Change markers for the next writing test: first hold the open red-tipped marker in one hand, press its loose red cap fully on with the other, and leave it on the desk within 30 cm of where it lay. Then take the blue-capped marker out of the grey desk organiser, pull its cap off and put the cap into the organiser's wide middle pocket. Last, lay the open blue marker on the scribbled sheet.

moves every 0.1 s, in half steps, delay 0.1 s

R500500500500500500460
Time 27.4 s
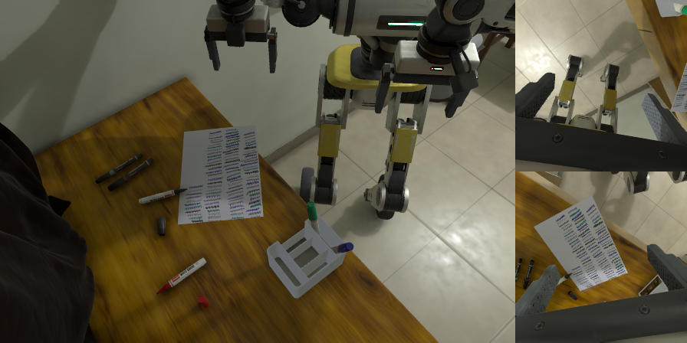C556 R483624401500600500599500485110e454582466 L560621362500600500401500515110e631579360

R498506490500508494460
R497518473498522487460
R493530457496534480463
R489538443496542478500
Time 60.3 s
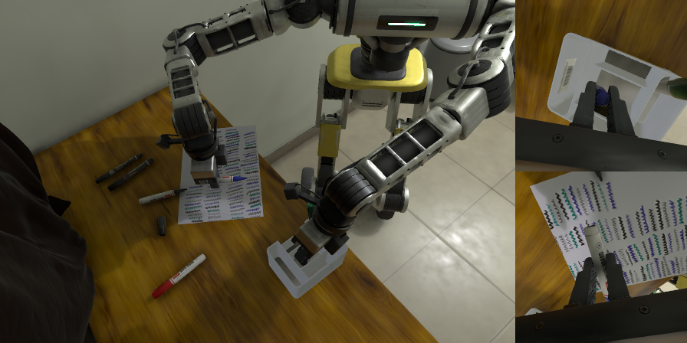C556 R461675362503600500498500600013e445632432 L509677315467594489569532565015e585612363

R500526503499502501500 L500524500
R499548504 L500510500500500500510
R499554504 L500502500500500500508
R501548501
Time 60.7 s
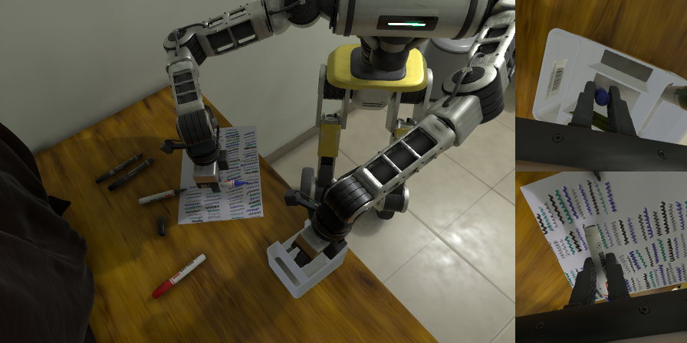C556 R461683363502600500499500600013e445633433 L509680315467594488569532565024e584614364

R503534500
R500522500 L501496499
R499512499 L500482500
R500506500500502500511 L500464500
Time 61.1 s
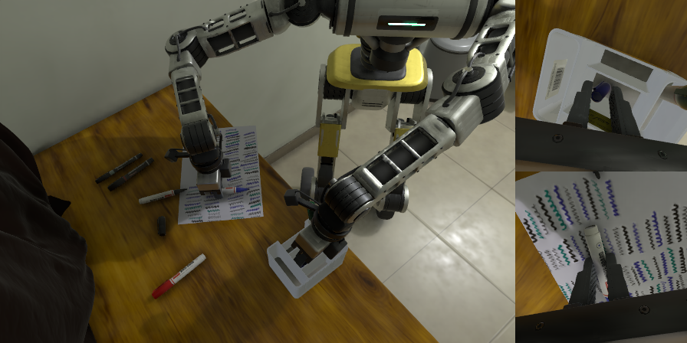C556 R461689363502600500498500600013e445635434 L509679315467594488569532565023e585613363

L500448500
L500440500
R500500500 L500436500
R500498500 L501434501
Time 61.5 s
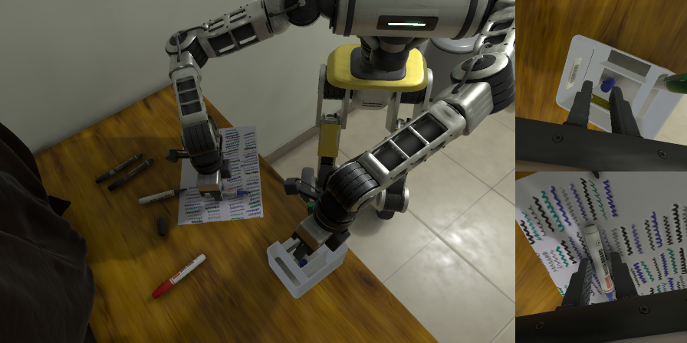C556 R461689363502600500499500600024e445635434 L509666315467594488569532565023e586606363

R500488500 L510430504
R500476500 L517428505500500500537
R499466501 L519436506
R497460500500500500540 L517452507e526472491
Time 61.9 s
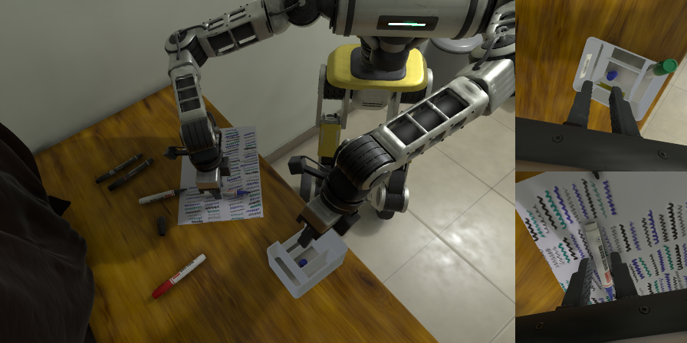C556 R461685363502600500499500600024e445633434 L512651316467594488568532565053e590596363

R500450500500500500540 L510474504
R501440499500500500540
R500438500
R500442500
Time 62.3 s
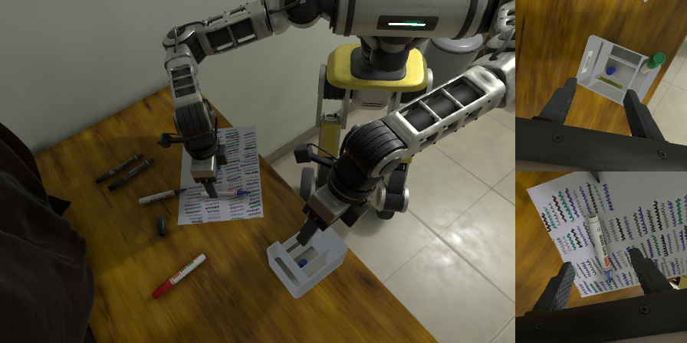C556 R461672363502600499499501600070e444631433 L513648317467594488569532565060e592595362

R500452500
R500464500
R500480500
hold
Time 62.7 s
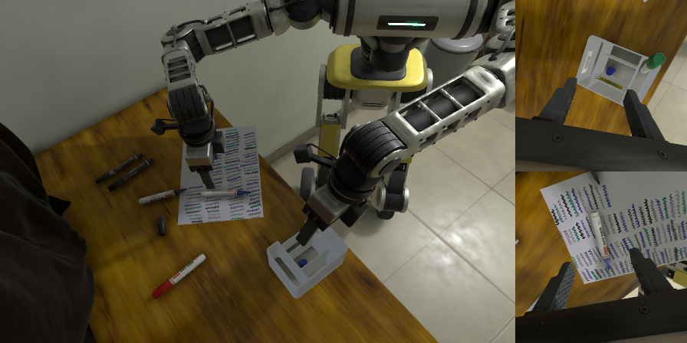C556 R461664363502600499499501600070e444629431 L513648317467594488569532565060e592595362

hold
hold
hold
hold
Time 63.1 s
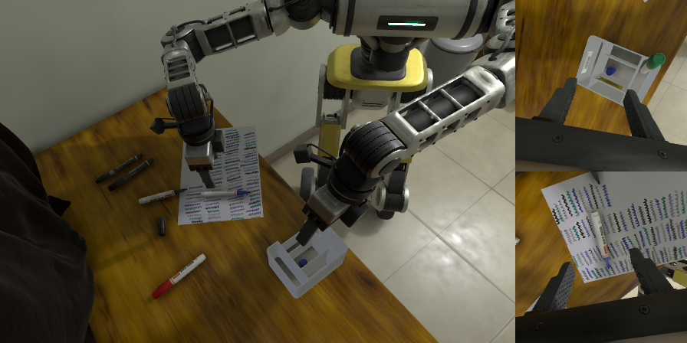C556 R461664363502600499499501600070e444629431 L513648317467594488569532565060e592595362

hold
hold
hold
hold
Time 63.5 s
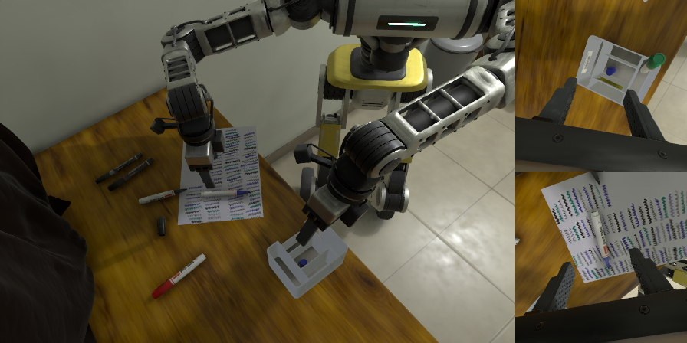C556 R461664363502600499499501600070e444629431 L513648317467594488569532565060e592595362

done
